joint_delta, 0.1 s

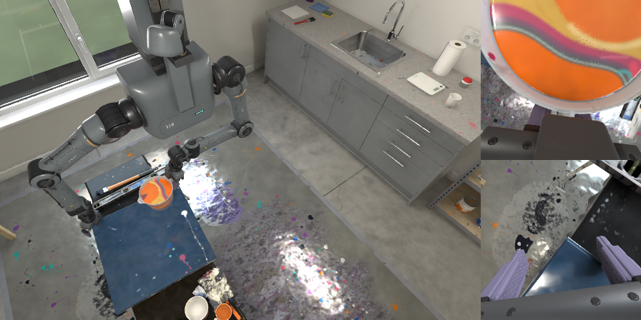R joints -24 68 -68 74 -5 -15 41, -82 -584 107, -18 -16 -97, -67 74 0, 94. L joints 4 13 -92 111 3 -78 8, 63 -140 303, 5 -34 -94, -99 -15 0, 24. Torso joints 713. Base. Camera 888 -277 1535, -50 33 -80, 57 82 -1

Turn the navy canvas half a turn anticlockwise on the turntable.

R500499500499500500500500 L508509493517505514504477 B500500500
